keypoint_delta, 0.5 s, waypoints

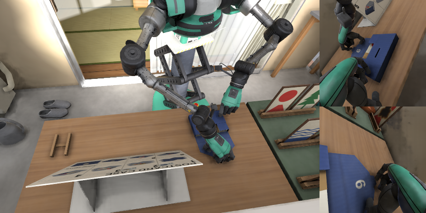R 245 694 276, -3 99 -16, 83 -7 -55, 30, tips 16 16 107, 16 78 107, 6 44 75, -10 40 66, -22 39 60. L 310 671 497, 0 100 2, 43 -2 90, 29, tips 16 -16 107, 16 -78 107, 7 -43 75, -10 -40 66, -22 -39 60. Base. Camera 695, 1 79 61, 100 -2 0

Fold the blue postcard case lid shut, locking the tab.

R496500511509501493502498498t499500500i501496499m500501499r500500500l500500500 L500505499503499508499501500t500500500i499497503m500500500r501499500l501500500 B500500500
